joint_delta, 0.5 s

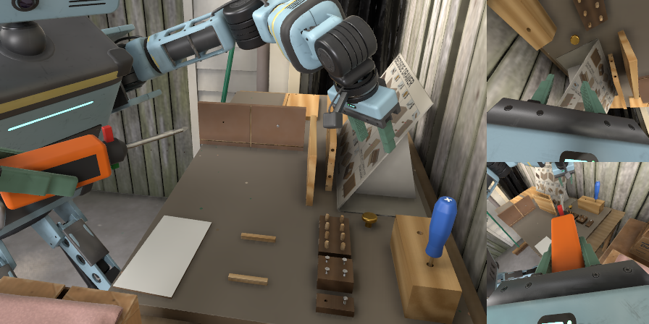R joints 148 71 -96 116 137 -48 146, 479 -187 334, 27 84 -47, 95 -31 1, 42. L joints 147 26 -115 65 86 -94 102, 673 317 236, 20 46 -86, -93 37 -1, 52. Torso joints 342. Base. Camera 863 -393 551, -50 73 -46, 83 56 0

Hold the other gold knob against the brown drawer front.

R500501501501501501499490 L454521497539468536541500 B500500500
